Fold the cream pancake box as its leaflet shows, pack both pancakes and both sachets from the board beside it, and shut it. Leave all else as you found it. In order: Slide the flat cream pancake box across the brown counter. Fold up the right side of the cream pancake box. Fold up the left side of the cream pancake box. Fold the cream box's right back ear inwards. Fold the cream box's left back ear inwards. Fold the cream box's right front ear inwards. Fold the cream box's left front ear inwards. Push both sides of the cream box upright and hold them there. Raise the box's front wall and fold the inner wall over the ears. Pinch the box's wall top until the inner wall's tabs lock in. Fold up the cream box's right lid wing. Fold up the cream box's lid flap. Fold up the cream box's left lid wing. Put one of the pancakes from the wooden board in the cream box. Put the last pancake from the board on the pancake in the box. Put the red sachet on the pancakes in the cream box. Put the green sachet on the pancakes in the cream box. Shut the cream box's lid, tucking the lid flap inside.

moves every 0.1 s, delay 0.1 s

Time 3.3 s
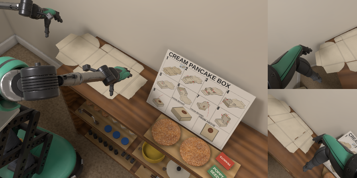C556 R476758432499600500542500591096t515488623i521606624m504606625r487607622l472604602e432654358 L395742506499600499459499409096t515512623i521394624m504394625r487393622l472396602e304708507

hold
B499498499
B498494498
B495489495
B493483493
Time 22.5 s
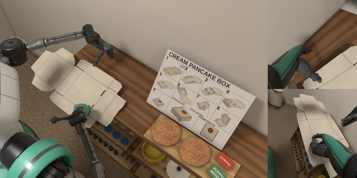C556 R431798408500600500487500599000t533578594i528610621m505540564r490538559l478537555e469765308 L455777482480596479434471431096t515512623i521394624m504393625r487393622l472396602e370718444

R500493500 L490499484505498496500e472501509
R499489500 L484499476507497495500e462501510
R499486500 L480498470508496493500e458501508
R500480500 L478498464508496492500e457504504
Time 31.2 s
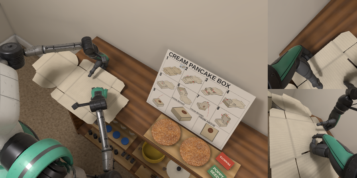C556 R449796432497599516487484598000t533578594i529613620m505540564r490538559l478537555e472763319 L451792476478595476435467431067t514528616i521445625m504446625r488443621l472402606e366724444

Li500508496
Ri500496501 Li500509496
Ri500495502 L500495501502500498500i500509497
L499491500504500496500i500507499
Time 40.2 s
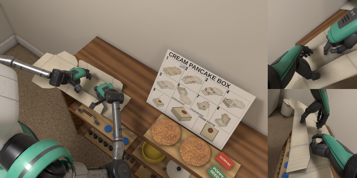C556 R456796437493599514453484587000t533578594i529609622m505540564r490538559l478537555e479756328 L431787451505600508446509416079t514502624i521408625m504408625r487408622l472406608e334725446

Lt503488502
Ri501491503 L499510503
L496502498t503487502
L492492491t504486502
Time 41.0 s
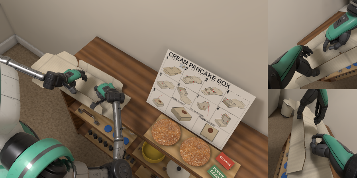C556 R456796437492599514453484587000t533578594i530609621m505540564r490538559l478537555e479756327 L425782443507599512447514416067t517490626i521408625m504408625r487408622l472406608e329724446

L485488481504501498500t500501499
L485474489502502499500t499505499
Ri499493503 L485474510499506501500t498507499
L485485532496511504500t498507500
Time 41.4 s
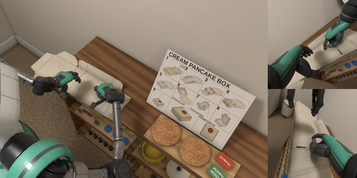C556 R456796437492599514453484587000t533578594i530609621m505540564r490538559l478537555e479756327 L419774440510598515444518419071t516494624i521408625m504408625r487408622l472406608e321720445

Ri499493503 L485492545495514505500
Ri499493502 L485494548495514504500
L485494549496514504500
L486493549496514504500
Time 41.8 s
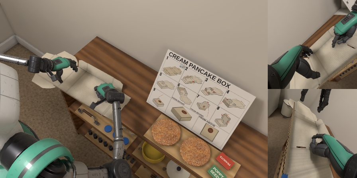C556 R456796437492599514453484587000t533578594i529609622m505540564r490538559l478537555e479756327 L413772456505600507429509430075t515498625i521408625m504408625r487408622l472406608e310713441

L486493548496514504500
Ri499494502 L486494547496513503500
L491496532497509502500
L497498513
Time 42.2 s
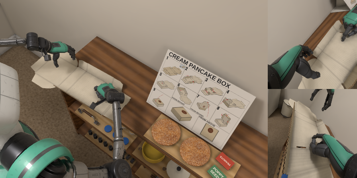C556 R456796437492599514452484586000t533578594i529609622m505540564r490538559l478537555e479756327 L407769477500600500416500446075t515498625i521408625m504408625r487408622l472406608e307709440

hold
hold
Ri499494502
hold
hold
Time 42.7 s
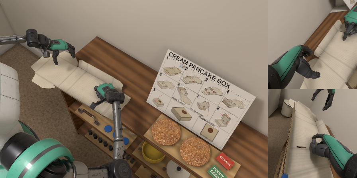C556 R456796437492599514452484586000t533578594i529609621m505540564r490538559l478537555e479756327 L407769477500600500416500446075t515498625i521408625m504408625r487408622l472406608e307709440

L500501499
Ri499495502
L500500500
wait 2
Ri500494502 Lt510494501i500494499m500498500
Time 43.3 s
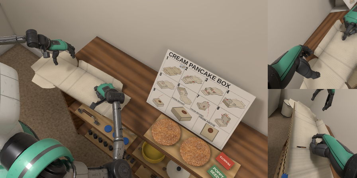C556 R456796437492599514452484586000t533578594i528610621m505540564r490538559l478537555e479756327 L407769477500600500416500446075t515498625i521408625m504408625r487408622l472406608e307709440

Lt540471496i502477494m500484500r500493500l500499499
Lt556446481i503466486m500462494r498481498l497493497
Lt542427462i504463478m500452485r497465489l492480488
Lt502426454i503475482m500462482r496463483l489474481
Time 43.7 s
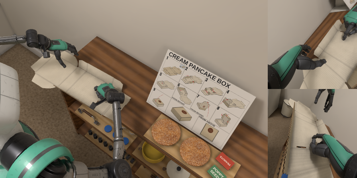C556 R456796437492599514452484586000t533578594i529610621m505540564r490538559l478537555e479756327 L407769477500600500416500446060t574447607i524373611m504370620r486386619l469398604e307709440

Ri500495502 Lt485450467i502487489m500478484r497475485l491479481
Lt486478484i501493493m500492493l496491491
Lt491494498i501499499m500503502r499493493
Lt495505508i502509509m500543521r501514509l499502501
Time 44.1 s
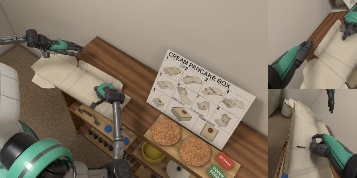C556 R456796437492599514452484586000t533578594i529610621m505540564r490538559l478537555e479756327 L407769477500600500416500446029t560398575i526359599m504350606r483360603l462382591e307709440

Lt490513515i503518515m501593506r504567515l504534514
Lt483519516i502527518m501599459r507599482l513571499
Ri499495502 Lt480515511m501561442r506578448l516573465
Lt484510506i500512506r503531444l505542452
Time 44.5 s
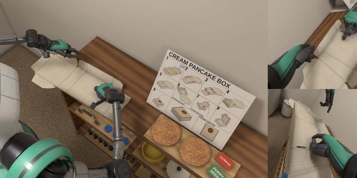C556 R456796437492599514452484586000t533578594i529610621m505540564r490538559l478537555e479756327 L407769477500600500416500446000t541416593i529385619m505460581r489459589l472455590e307709440

Lt492505501i500505503l506509468
Lm500500494r500499490
L500501502t500503501m500499495l501499495
L503504510500506500500t500502500l500498497e506498504
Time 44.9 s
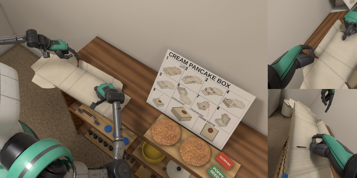C556 R456796437492599514452484586000t533578594i529610622m505540564r490538559l478537555e479756327 L407769477500600500416500446000t533421594i529390622m505461565r490462559l478463557e307709440

L508508521500513500500l500499498
L510511526500516500500l500500499
L509514525500516500500
L506523520501513500500
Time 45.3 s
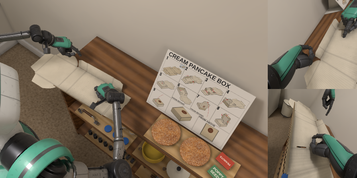C556 R456796437492599514452484586000t533578594i529610622m505540564r490538559l478537555e479756327 L410773485500600500407500462000t533422594i529390622m505460564r490462559l478462555e312710443

Ri500494501 L504534514501508500500
L502540507
L500539502
L493526495
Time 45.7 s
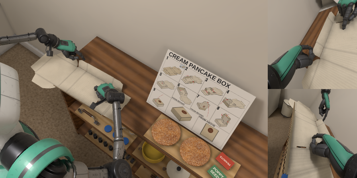C556 R456796437492599514452484586000t533578594i529610621m505540564r490538559l478537555e479756327 L412787490500600500404499472000t533422594i529390622m505460564r490462559l478463555e319715445

L487508490
Ri499495502 L484497485i500499499
L486494483
Ri499494503 L490494482i500500499e485490494
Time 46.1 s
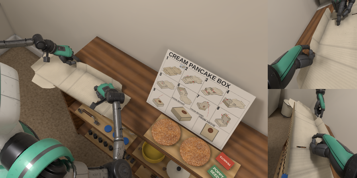C556 R456796437492599514452484587000t533578594i529610621m505540564r490538559l478537555e479756327 L406790484500600501404500472000t533422594i529389621m505460564r490462559l478463555e313715442

L494495483499501500500i500501500
Ri499493503 L499495484
L502496484i501502501
Ri499494502 L505495485500500500500
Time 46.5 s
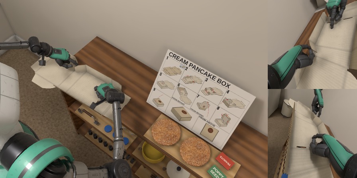C556 R456796437492599514452484586000t533578594i529610622m505540564r490538559l478537555e479756327 L405788477500600500404500472000t533422594i528390621m505460564r490462559l478463555e309713441

L508496485
L512498486
L514498488
L516499491i501499500
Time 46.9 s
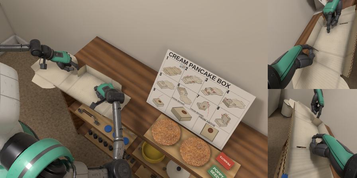C556 R456796437492599514452484586000t533578594i528610622m505540564r490538559l478537555e479756327 L408787472500600500404500472000t533422594i528392622m505460564r490462559l478463555e309713441

L517501493
L518503495
L518504498i501499500
L518505500i501498499
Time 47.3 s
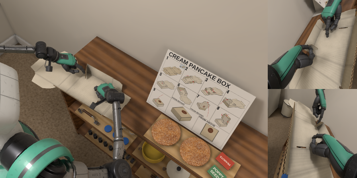C556 R456796437492599514452484586000t533578594i528610621m505540564r490538559l478537555e479756327 L416788469500600500404500472000t533422594i529391622m505460564r490462559l478463555e315715443

L518506503
Ri500495502 L517507506
L515508507
L509506506
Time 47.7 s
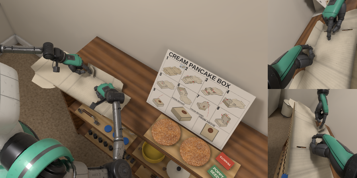C556 R456796437492599514452484586000t533578594i529610621m505540564r490538559l478537555e479756327 L423790470500600500404500472000t533422594i530390621m505460564r490462559l478463555e321717445

L503503503i499498500
hold
hold
hold
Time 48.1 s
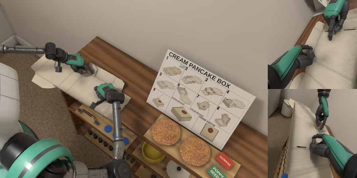C556 R456796437492599514452484586000t533578594i529610621m505540564r490538559l478537555e479756327 L424791471500600500404500472000t533422594i529390622m505460564r490462559l478463555e323718446

L500500501i499499499
L492496497
L482490493
L475489494
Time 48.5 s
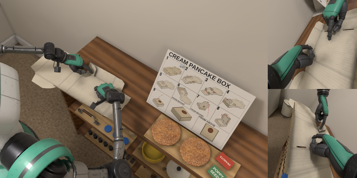C556 R456796437492599514452484586000t533578594i529610621m505540564r490538559l478537555e479756327 L422790470500600500404500472000t533422594i528389621m505460564r490462559l478463555e322718445

L473492498
Ri499494501 L474496504i500501500
L477499510
L482498512
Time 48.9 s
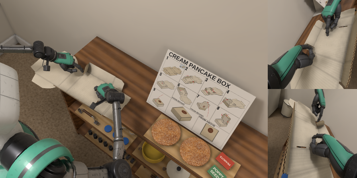C556 R456796437492599514452484586000t533578594i529610621m505540564r490538559l478537555e479756327 L409787471500600500404500472000t533422594i528390621m505460564r490462559l478463555e310714441

Ri499493502 L486494513
L490480511
L494466506
Ri499492503 L497472502
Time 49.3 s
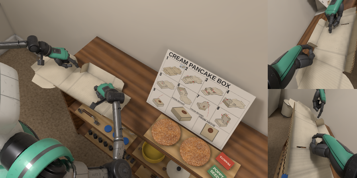C556 R456796437492599514452484586000t533578594i529610621m505540564r490538559l478537555e479756327 L405779475500600500404500472000t533422594i528390621m505460564r490462559l478463555e306711439

hold
Ri500492503 L500499501
hold
Ri500493503
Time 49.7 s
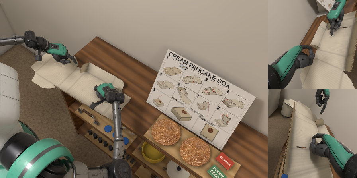C556 R456796437492599514452484586000t533578594i529609621m505540564r490538559l478537555e479756327 L405776475500600500404500472000t533422594i528390621m505460564r490462559l478463555e305710439

hold
Ri499494503
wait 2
L492499492500507500500
L484499482500515500500
L480499478500518500500
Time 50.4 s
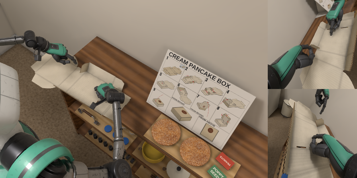C556 R456796437492599514452484586000t533578594i529610622m505540564r490538559l478537555e479756327 L402775473500600500402500479000t533422594i528390621m505460564r490462559l478463555e302709437

Ri499494502 L480499478500517500500
L480500478500517500500
Ri500494501 L480500478499518501500
L480500479499518501500
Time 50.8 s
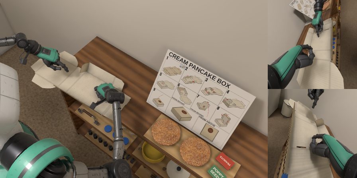C556 R456796437492599514452484586000t533578594i529609622m505540564r490538559l478537555e479756327 L393775463500600501400500505000t533422594i528390621m505460564r490462559l478463555e296707432

Ri500495501 L481500479499518500500
L482501480500518500500
L483504481500517500500
L486517485499513501500
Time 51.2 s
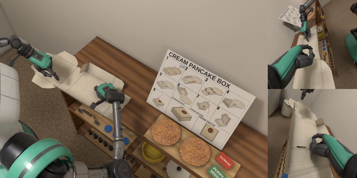C556 R456796437492599514452484586000t533578594i529610621m505540564r490538559l478537555e479756327 L385775454501600501405500531000t533422594i528390621m505460564r490462559l478463555e291705428

Ri499494502 L490530490499508501500
L496537496
L500537502500501500500
Ri500493503 L503522510
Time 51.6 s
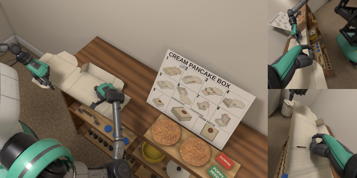C556 R456796437492599514452484587000t533578594i529610621m505540564r490538559l478537555e479756327 L381786451500600500409500540000t533422594i528390621m505460564r490462559l478463555e292706429

L505505517
Ri500494503 L509495521500500500500e511502510
L512494520
Ri499494502 L513494517
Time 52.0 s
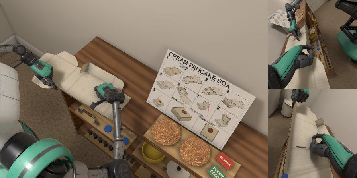C556 R456796437492599514452484586000t533578594i529610622m505540564r490538559l478537555e479756327 L384790458500600500409500541000t533422594i529390621m505460564r490462559l478463555e298709434

Ri499495501 L514496511i500500501
L515495508
Ri499494502 L516495505
L517496502
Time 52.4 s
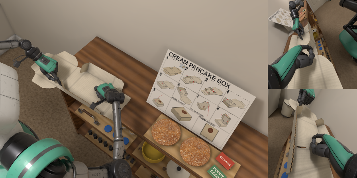C556 R456796437492599514452484586000t533578594i529610621m505540564r490538559l478537555e479756327 L390788462500600500409500541000t533422594i529391622m505460564r490462559l478463555e303711437

L518497499
Ri500494502 L517498495
L516499492i499498499
L515500490
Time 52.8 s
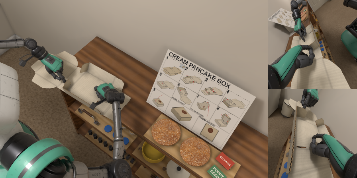C556 R456796437492599514452484586000t533578594i529610621m505540564r490538559l478537555e479756327 L397787461500600500409500541000t533422594i529392623m505460564r490462559l478463555e307712439

L514501488
L511502485i500498498
L509503483i500498498
L507505483i501497498e501498501
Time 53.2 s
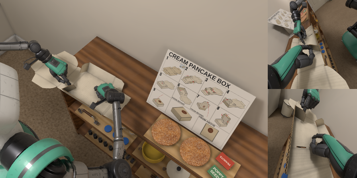C556 R456796437492599514452484586000t533578594i529610621m505540564r490538559l478537555e479756327 L402788456500600500409500541000t533422594i528392622m505460564r490462559l478463555e308713440

L504506483i501497499
L501507484
L499508485i501498500
L499505491i501500500
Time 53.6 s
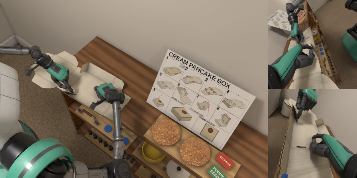C556 R456796437492599514452484586000t533578594i529610621m505540564r490538559l478537555e479756327 L404790448500600500409500541000t533422594i528389620m505460564r490462559l478463555e308713440

Ri499494502 L499502496
Li502501501
L500501500
Li502502501
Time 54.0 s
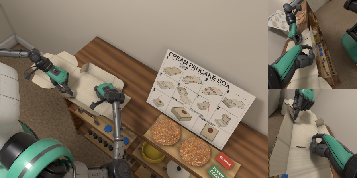C556 R456796437492599514452484586000t533578594i529610621m505540564r490538559l478537555e479756327 L404791446500600500409500540000t533422594i528388621m505460564r490462559l478463555e308713440

L500500502i502501500
L500495512
L500491523i502502501
L496490527
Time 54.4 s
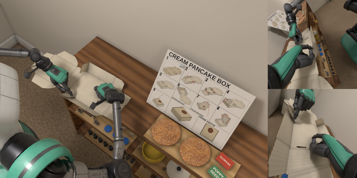C556 R456796437492599514452484586000t533578594i529610621m505540564r490538559l478537555e479756327 L404790448500600500409500541000t533422594i529389621m505460564r490462559l478463555e308713440

L490493525i499501500
L485496522
L483499518
L482497513
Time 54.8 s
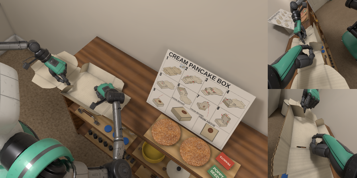C556 R456796437492599514452484586000t533578594i529610621m505540564r490538559l478537555e479756327 L400787459500600500409500541000t533422594i529391621m505460564r490462559l478463555e307712440

Ri499494503 L483492507
L488477505
L494465504
Ri500496502 L497474502
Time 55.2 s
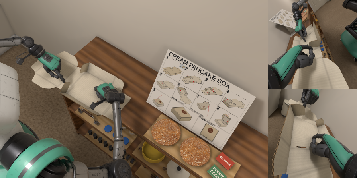C556 R456796437492599514452484586000t533578594i529610622m505540564r490538559l478537555e479756327 L393780463500600501409500541000t533422594i529391621m505460564r490462559l478463555e302709437

L499491501
hold
hold
Ri499495501 L505511515500501501500
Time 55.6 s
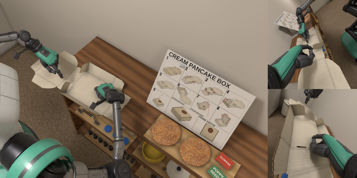C556 R456796437492599514452484586000t533578594i529610622m505540564r490538559l478537555e479756327 L393776463500600500409500541000t533422594i529391621m505460564r490462559l478463555e302709436

L510523528501502502500
L511529529501502503500e528510516
L508529523501502502500e525509513
Ri500495501 L505526514e516508507
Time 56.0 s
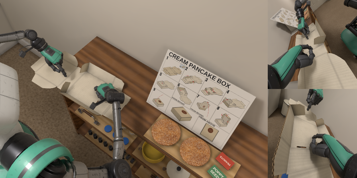C556 R456796437492599514452484586000t533578594i529610621m505540564r490538559l478537555e479756327 L396785473497600501410497543000t533422594i529391621m505460564r490462559l478463555e312713442

L501525505
L500520502
Ri499494502 L501515501
Ri499493502 L502508503
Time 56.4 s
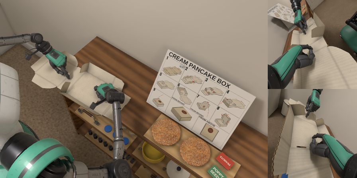C556 R456797437492599514452484586000t533578594i529610621m505540564r490538559l478537555e479756327 L397794475497600501410497544000t533422594i529391621m505460564r490462559l478463555e315716443

Ri499493503 L503506505
Ri500492503 L505505507
L505503507i497501501
Ri500494502 L503496505
